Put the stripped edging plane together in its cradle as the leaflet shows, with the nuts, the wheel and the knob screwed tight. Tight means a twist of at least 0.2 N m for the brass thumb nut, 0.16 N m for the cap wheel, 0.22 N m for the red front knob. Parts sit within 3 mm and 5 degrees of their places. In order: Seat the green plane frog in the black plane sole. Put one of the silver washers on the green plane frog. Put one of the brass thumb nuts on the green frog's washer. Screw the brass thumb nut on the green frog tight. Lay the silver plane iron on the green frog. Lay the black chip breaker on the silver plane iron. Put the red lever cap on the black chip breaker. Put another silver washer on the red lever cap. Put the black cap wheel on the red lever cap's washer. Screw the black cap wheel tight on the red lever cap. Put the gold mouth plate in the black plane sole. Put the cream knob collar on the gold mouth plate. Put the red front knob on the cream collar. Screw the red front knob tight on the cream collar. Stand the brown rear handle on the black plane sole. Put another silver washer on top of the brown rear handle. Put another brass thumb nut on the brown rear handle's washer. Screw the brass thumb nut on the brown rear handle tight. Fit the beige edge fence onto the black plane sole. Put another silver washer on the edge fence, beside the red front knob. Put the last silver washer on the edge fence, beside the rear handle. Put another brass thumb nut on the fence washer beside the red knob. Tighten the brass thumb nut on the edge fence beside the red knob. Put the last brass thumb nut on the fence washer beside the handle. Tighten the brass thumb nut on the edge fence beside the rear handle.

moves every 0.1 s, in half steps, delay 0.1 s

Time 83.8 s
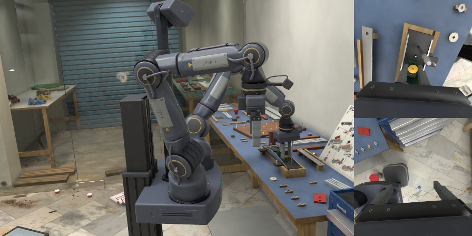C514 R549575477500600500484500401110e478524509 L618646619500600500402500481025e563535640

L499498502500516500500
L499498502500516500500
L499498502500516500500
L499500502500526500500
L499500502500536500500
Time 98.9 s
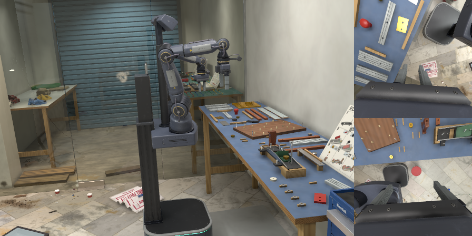C514 R561575712500600500511500401110e484524724 L543610904500600500410500456030e477524873

E406500
E442500
hold
hold
hold
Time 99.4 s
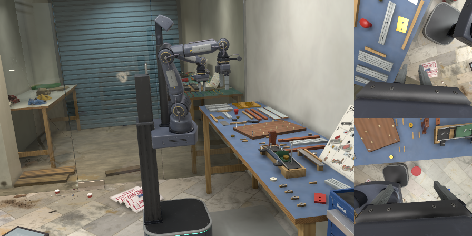C514 R561575712500600500511500401110e484524724 L543610904500600500410500456030e477524873

hold
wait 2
R500506512500496500460
R502516526500490500460
R506530552500480500460
R508542574500474500500
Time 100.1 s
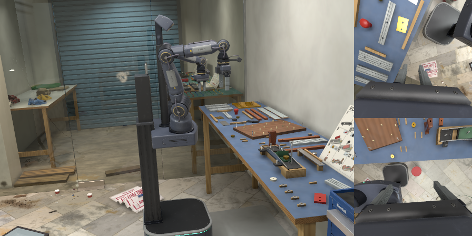C514 R561578717499600500518500402100e484524723 L543610904500600500410500456030e477524873

R511554594500466500464
R513560602500462500500
R515564610502460500500
R515564610502460498500
R513564610502460498500
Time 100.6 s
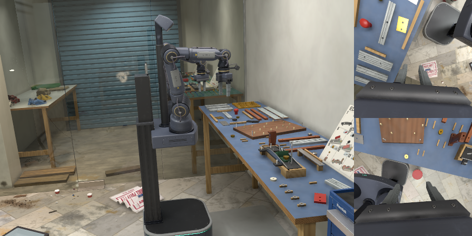C514 R565593743499600500548500413064e491524719 L543610904500600500410500456030e477524873

R513562608502460500500
R513564610502458500500
R515564610500460500500
R515564610500460498500
R515564612502460498500
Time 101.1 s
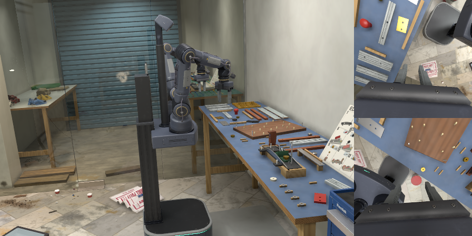C514 R569610770500600499576500434064e515526720 L543610904500600500410500456030e477524873

R513564612502460500500
R513562610502460500500
R513564610502460500500
R515562608502460498500
R515564608502460498500
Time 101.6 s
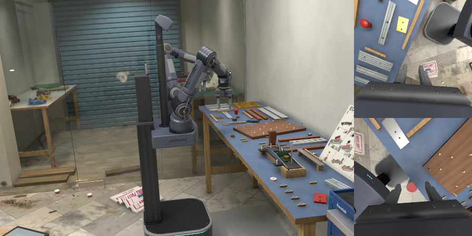C514 R572626799499600499594500465064e544533734 L543610904500600500410500456030e477524873

R515564610502460498500
R515562608502460498500e577560590
R515560602500462498500
R513556594500464500500
R512550580500470500500
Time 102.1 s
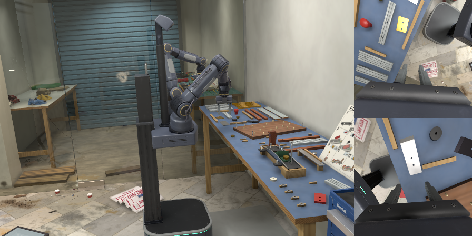C514 R575642826499600499600501499064e562548757 L543610904500600500410500456030e477524873

R510546560502478498500
R508542538502486498500
R504534518502492498500
R502526506
hold
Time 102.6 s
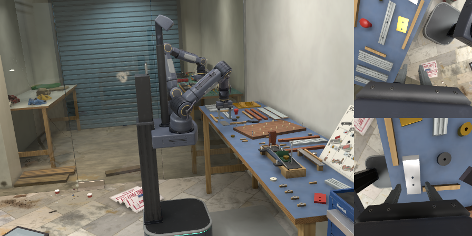C514 R577652836500600500599500511064e566556768 L543610904500600500410500456030e477524873

hold
hold
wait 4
R498498496
hold
hold
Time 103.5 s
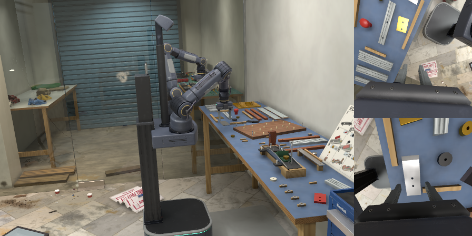C514 R577653835500600500599500511064e566556767 L543610904500600500410500456030e477524873

hold
R498508496
R498520496
R498528496
R498528498
R498524498
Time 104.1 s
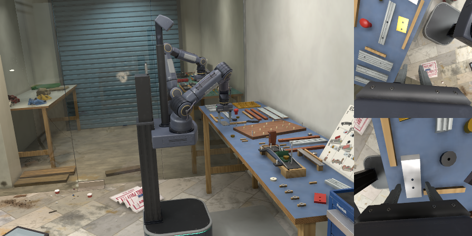C514 R577658835500600500599500511064e567558769 L543610904500600500410500456030e477524873

R498516498
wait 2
R498500498500500500460
R498500498500500500460
R498500498500500500460
hold
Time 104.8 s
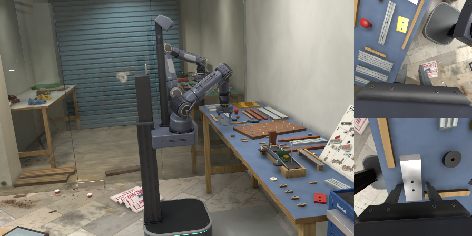C514 R577660835500600500599500511058e568559769 L543610904500600500410500456030e477524873

R498500498500498500460
R498500498500500500460
R498500498500500500490
R498500498500500500490
R498500498500500500490
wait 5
R498484498
R500468492
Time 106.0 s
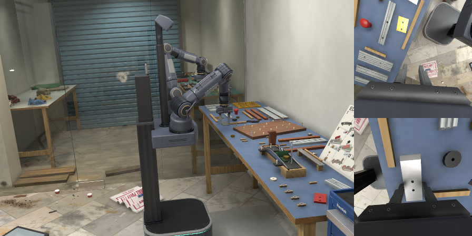C514 R577659835500600500599500511047e568559769 L543610904500600500410500456030e477524873

R506448470500500500500
R512438440498500500500e492466440
R517434412494500500500e486460420
R519434394492500500500e477456412
R521434386492500500500
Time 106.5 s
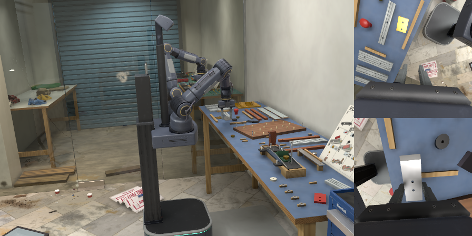C514 R580645819500600496599500511047e564549753 L543610904500600500410500456030e477524873

R521436386492500498500
R521438384492500498500
R521438380492500500500
R523448378492500500500
R525460374492500500500
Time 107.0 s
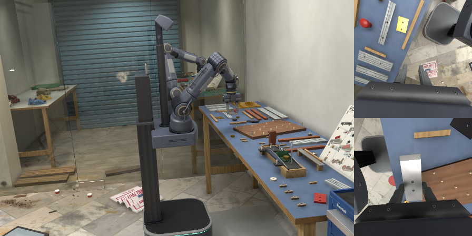C514 R586630789501600490599500512047e552539732 L543610904500600500410500456030e477524873

R523476372492500500500
R525486368492502498500
R525494368490502498500e460492450
R525498366490500498500
R525498370490500500500
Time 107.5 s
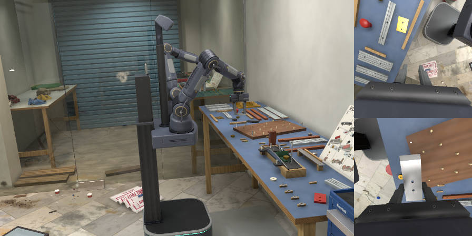C514 R593627752502598482599500511047e540535718 L543610904500600500410500456030e477524873

R525498372492500498500
R525498372492500498500
R523498370490500498500
R525496366490500498500
R525496372492500498500
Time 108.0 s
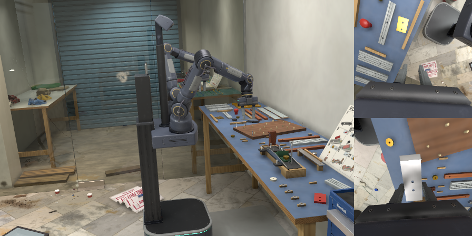C514 R599627723502597476599500511047e533535711 L543610904500600500410500456030e477524873

R525498370492500498500
R525498370490500498500
R523498372490500498500e506520472
R525498370490500498500
R523498370492502498500
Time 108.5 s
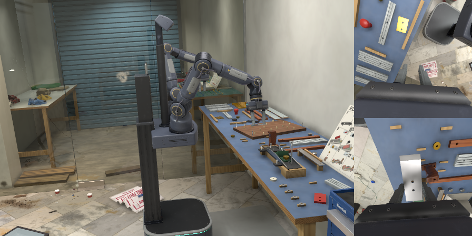C514 R606627690503595468599500511047e533539705 L543610904500600500410500456030e477524873

R525498370492500498500
R525498370490500498500
R525500372490500498500
R523500378492500498500
R521500386492500498500
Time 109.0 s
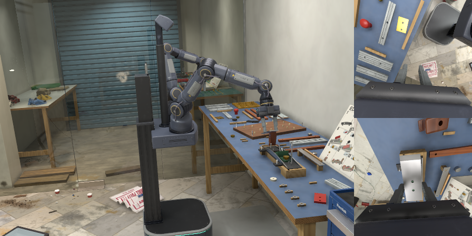C514 R613627657504592462599501511047e539548698 L543610903500600500410500456030e477524873

R519504402492500498500
R516508428494500498500
R508512458
R504514480
R500510496
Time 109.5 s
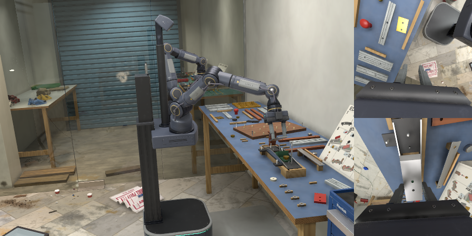C514 R616630639504591458599500511047e544556693 L543610903500600500410500456030e477524873

R500502500
R498496502
hold
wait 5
R498496504
hold
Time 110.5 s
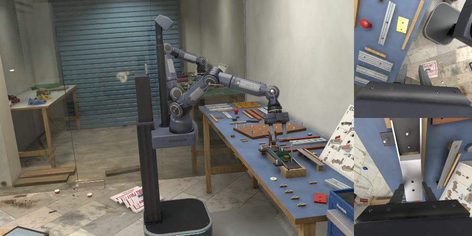C514 R616631639504591458599500511047e544557693 L543610903500600500410500456030e477524873

R498496504
hold
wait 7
R496500500
R496504498498500500500
R496508496
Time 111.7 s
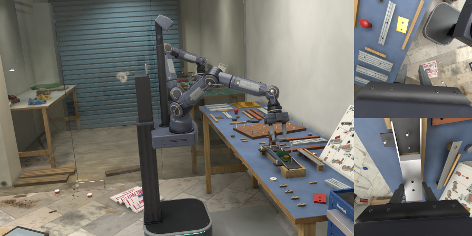C514 R616631639504591458599500511047e544557693 L543610903500600500410500456030e477524873

R498508494
R498506494
R498506494
R498506494498502500500e498510492
R496506494e500508494
